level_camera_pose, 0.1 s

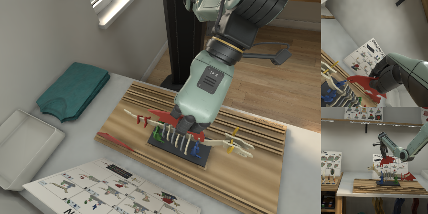R 18 360 183, -32 94 10, -44 -5 -90, 0, tips 19 46 148, 31 64 150, 7 65 149, -14 51 68. Base. Camera 656, -12 84 53, 99 14 0
R504590296468594510456495410000t500500500i500500500m500500500r500500500 B500500500

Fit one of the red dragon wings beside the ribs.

R504596296467594510456494410000t501514495i498493497m500494497
